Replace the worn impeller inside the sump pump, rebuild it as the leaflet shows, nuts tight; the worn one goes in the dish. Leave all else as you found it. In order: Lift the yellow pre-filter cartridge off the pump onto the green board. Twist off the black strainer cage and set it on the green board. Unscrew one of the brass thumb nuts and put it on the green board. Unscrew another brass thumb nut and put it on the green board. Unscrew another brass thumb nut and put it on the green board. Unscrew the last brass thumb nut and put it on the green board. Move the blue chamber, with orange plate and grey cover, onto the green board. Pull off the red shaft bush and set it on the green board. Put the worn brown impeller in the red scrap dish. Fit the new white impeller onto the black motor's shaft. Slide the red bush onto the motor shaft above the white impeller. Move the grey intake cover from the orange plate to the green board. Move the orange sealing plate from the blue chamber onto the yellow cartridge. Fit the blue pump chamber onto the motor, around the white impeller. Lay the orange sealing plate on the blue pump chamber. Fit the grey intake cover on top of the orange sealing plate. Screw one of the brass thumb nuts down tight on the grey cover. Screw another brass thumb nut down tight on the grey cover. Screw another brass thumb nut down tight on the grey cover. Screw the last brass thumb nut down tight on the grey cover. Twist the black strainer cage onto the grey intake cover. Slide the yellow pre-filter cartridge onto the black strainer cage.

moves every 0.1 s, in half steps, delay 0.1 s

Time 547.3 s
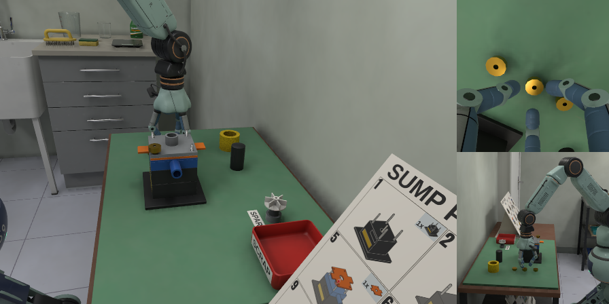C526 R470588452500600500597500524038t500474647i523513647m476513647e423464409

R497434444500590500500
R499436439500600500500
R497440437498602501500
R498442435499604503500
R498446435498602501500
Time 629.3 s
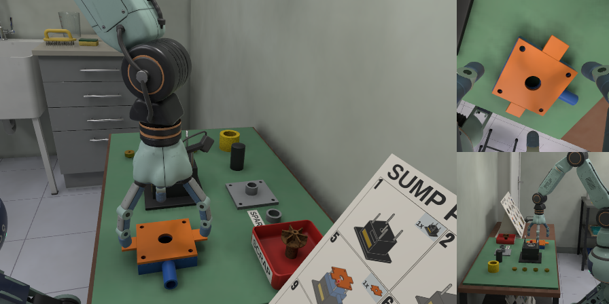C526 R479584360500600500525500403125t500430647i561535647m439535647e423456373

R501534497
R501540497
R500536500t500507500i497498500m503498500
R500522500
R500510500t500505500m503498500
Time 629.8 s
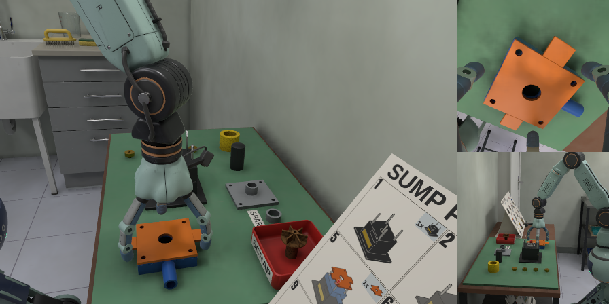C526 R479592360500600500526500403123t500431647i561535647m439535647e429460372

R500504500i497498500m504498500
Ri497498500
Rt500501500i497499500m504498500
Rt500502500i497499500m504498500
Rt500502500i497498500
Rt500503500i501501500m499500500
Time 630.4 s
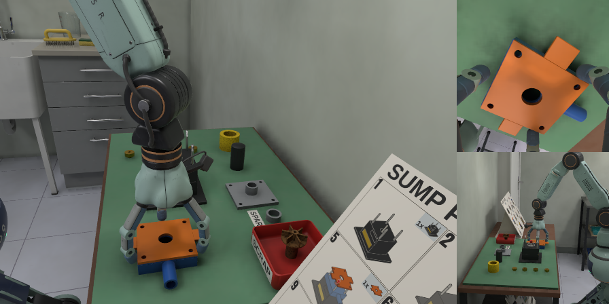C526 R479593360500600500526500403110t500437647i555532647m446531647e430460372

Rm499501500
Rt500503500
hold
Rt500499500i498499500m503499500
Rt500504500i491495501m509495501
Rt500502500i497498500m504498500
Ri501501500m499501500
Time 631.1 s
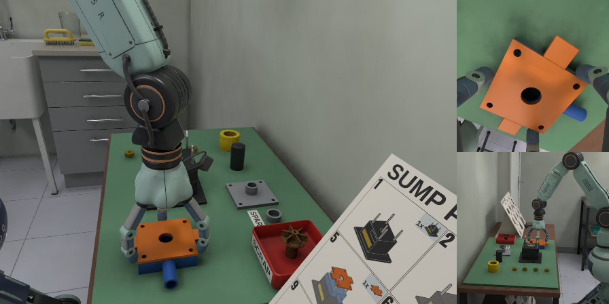C526 R479593360500600500526500403106t500442647i555531647m446530647e430460372

Rt500499500i496499500m505498500
Rt500505500i487494500m513494500
Rt500512500i481489500m519489500
Ri481490500m519490500
hold
Ri481492500
hold
Rm519492499
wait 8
Ri480493500m519493499
hold
R500496500
R500494500
R500492500
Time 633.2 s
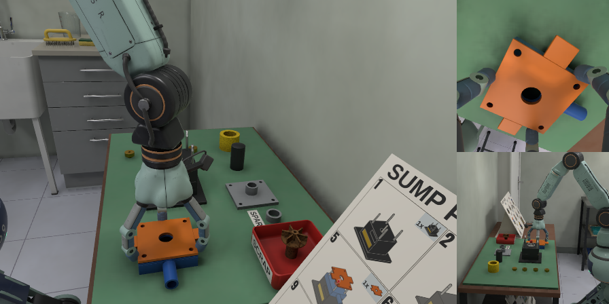C526 R479593360500600500526500403103t500444647i554530647m448529647e429460372

R500492500
R500494500
hold
hold
hold
R500482500
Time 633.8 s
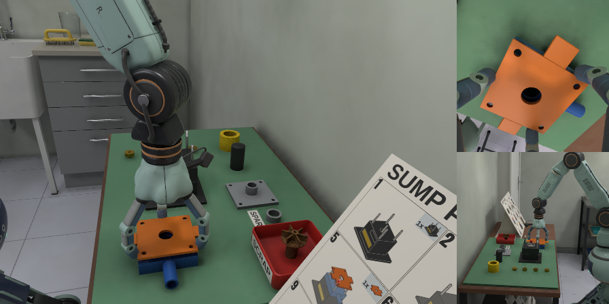C526 R479592360500600500526500403103t500444647i554530647m448529647e428459372

R501460502
R504438514i480493500m520493499
R509422532
R514420551
R518426565
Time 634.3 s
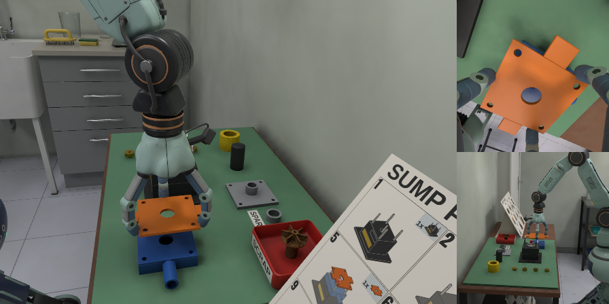C526 R480579363500600500526500403103t500444647i554530647m448529647e421454374

R522438574
R523448580
R526460588
R527474592
R527488597
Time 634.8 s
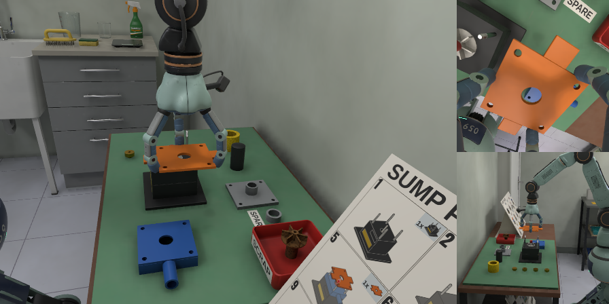C526 R485563383500600499526499403103t500444647i554530647m448529647e414451380

R528496599
R529500596i479494500m521494499
R529502596
R528500599
R527500597
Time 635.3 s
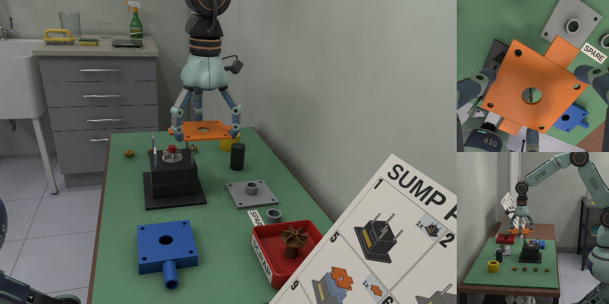C526 R493562410500600499526499403103t500444647i554531647m448530647e421456389

R527504597
R526510595
R527516592
R527524592
R525534591
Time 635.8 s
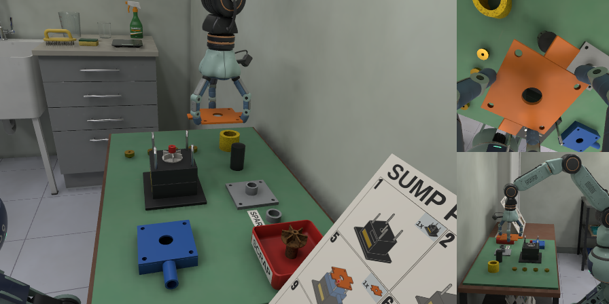C526 R500564436500600499526499403103t500444647i554531647m448530647e430465400

R526542588
R524546585
R523546580
R520542571
R515536552
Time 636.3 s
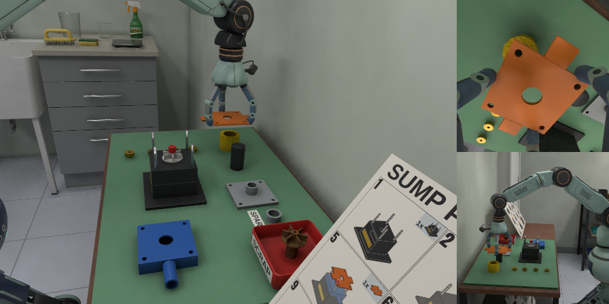C526 R507576462500600499526499403103t500444647i554531647m448530647e441486417

R509544532
R505554516
R502548503
R500532500501500502500
R500516500
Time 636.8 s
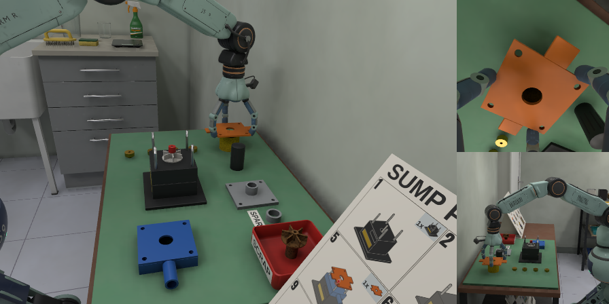C526 R509587468500600500526500403103t500444647i554531647m448530647e443493421

hold
hold
R499502498t500504500i489496501m511497501
R499500498t500499500i500499500m501500500
Rt500498500i502501500m498501500
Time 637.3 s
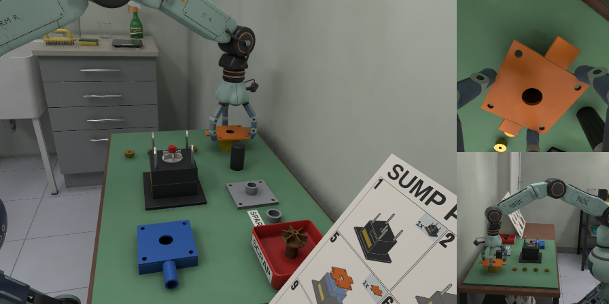C526 R509588468500600500526500403104t500444647i555531647m447531647e444494421

Rt500496500i503502500m497502500
Rt500487500i508506500m491505500
Ri508505500
Ri503502500m495503500
hold
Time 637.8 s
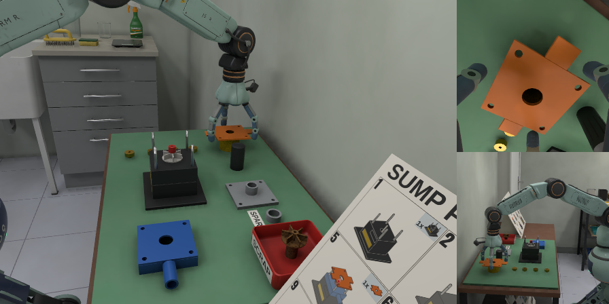C526 R509588468500600500526500403126t500431647i563537647m439535647e444494421

Rt500498500
hold
hold
hold
R500480500
R500458496
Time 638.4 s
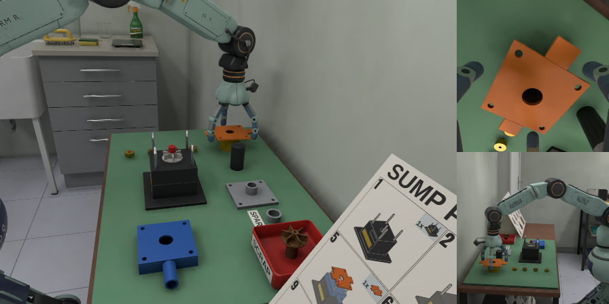C526 R509588468499600500526500403127t500429647i562536647m438536647e444494421

R493436478
R488426455
R480428429
R475440409500500500500
R470448398
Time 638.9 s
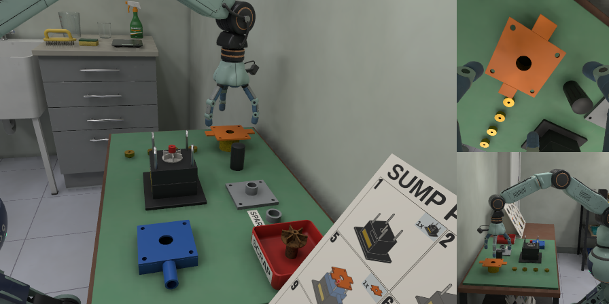C526 R506571457500600500526500403127t500429647i562536647m438536647e437476410

R469456394
R469466394
R471476393
R469484389
R468492388
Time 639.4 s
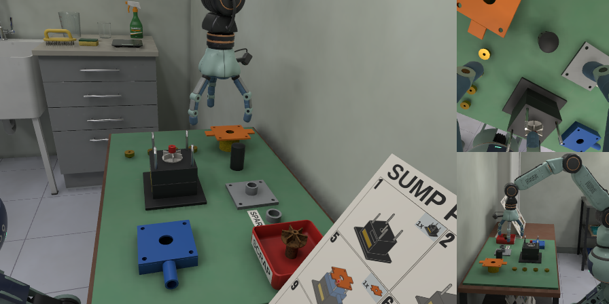C526 R498561427500600501526501403127t500429647i562536647m438536647e425460394

R466498386
R468500388
R468500388
R469504389
R470518391
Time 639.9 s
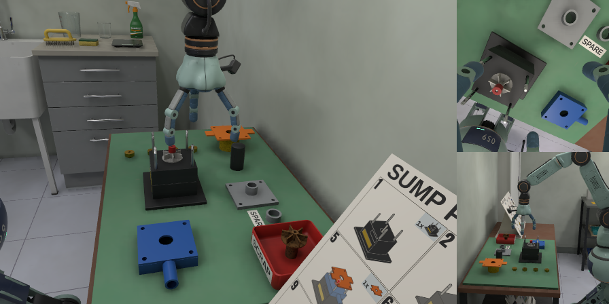C526 R489561399500600501526501403127t500429647i562536647m438536647e417453384

R470536395
R475556406497502499500
R476574415
R478582426
R482580435
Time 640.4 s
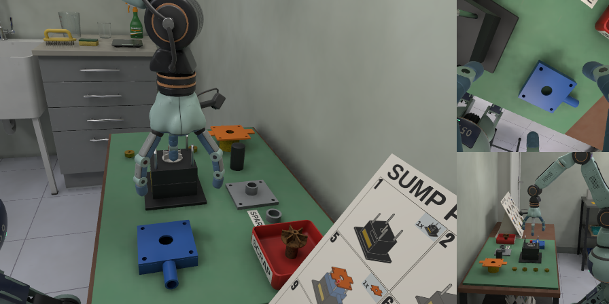C526 R481575370500600501525501403127t500429647i562536647m438536647e420454376

R486566449
R490546466
R494524483
hold
hold
